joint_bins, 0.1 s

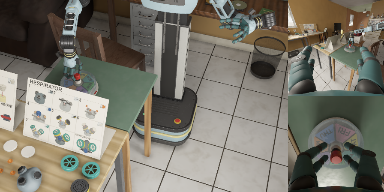R joints 53 60 -67 77 74 -77 -157, 494 -412 104, 0 0 -100, -99 15 0, 40, tips 19 -28 131, 19 28 131, -19 28 131, -19 -29 131. L joints -25 18 67 126 127 -96 33, 290 349 396, 58 -81 -7, -81 -58 -2, 112, tips 19 66 131, 19 -66 131, -19 -66 131, -19 66 131. Torso joints 763. Base. Camera 1819 370 1451, -67 -20 -71, -28 96 0

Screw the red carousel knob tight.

128 128 128 128 128 128 128 84 128 130 128 128 125 128 128 125 128 128 130 128 128 128 128 128 128 128 128 255 128 128 128 128 128 128 128 128 128 128 128 128 128 128 128 128
